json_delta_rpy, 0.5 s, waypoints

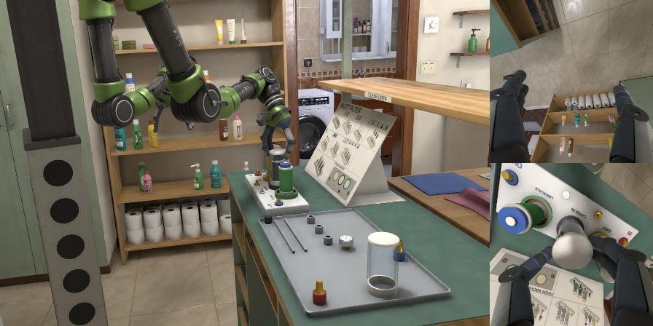R 539 -12 1009, 0 4 -100, -27 96 4, 51, tips 0 -34 145, 12 34 147, -12 34 147. L 344 462 1051, 17 10 -98, -78 62 -7, 126, tips 0 75 145, 12 -74 147, -12 -74 147. Base. Camera -161 -1171 1345, 43 86 -26, 89 -46 -5

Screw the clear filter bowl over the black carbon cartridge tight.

{"right": {"position": {"x": 1.9, "y": 0.8, "z": 0.3}, "rotation": {"roll": 0.2, "pitch": 0.5, "yaw": 16.9}, "grip": 0.45, "thumb": {"thumb_x": 0.0, "thumb_y": -3.8, "thumb_z": 0.0}, "index": {"index_x": 0.0, "index_y": 3.5, "index_z": -0.1}, "middle": {"middle_x": 0.0, "middle_y": 3.5, "middle_z": -0.1}}, "left": {"position": {"x": 0.5, "y": 0.0, "z": -0.2}, "rotation": {"roll": 0.1, "pitch": 0.1, "yaw": 0.0}}, "base": {"forward": -0.1, "left": -0.2, "turn_left": 0.0}}
